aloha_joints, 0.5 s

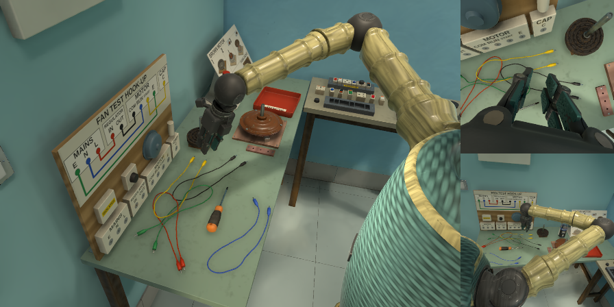R joints 110 55 69 122 -101 -73 90, 697 -220 158, 33 0 -94, -36 -93 -12, 28. Torso joints 528. Camera 234 492 835, 36 -67 -65, -87 -49 2
[1.921, 0.965, 1.205, 2.128, -1.761, -1.267, 1.578, 0.25, 0.528]

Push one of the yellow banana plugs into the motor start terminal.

[1.824, 0.993, 1.209, 1.982, -1.827, -1.212, 2.186, 0.25, 0.528]
